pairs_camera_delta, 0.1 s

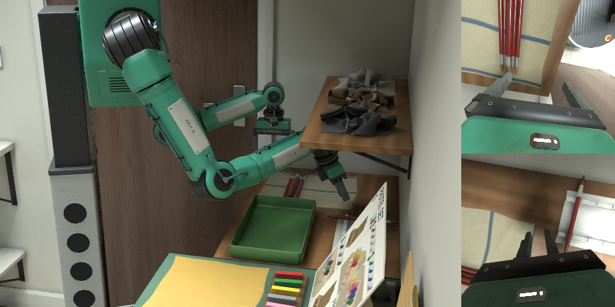R 337 122 1851, 43 82 37, 14 35 -93, 26. L 146 -1 2103, 2 94 35, -97 -6 22, 110. Base. Camera 1629, -1 -94 -35

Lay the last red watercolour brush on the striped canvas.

R: position x=+11 y=+10 z=-26 rotation rx=+0.0 ry=+8.6 rz=+3.2 | L: position x=+0 y=+0 z=+0
